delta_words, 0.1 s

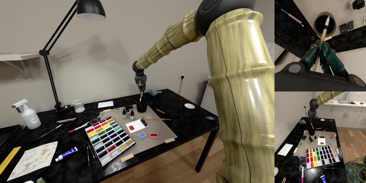R 47 336 788, 16 90 40, -92 0 39, 10. Base. Camera 561, 0 42 91, 100 0 0

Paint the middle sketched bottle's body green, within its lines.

R right 6 down 21 away 29 tipaway 2 ccw 3 tipright 1 close 10 B500500500
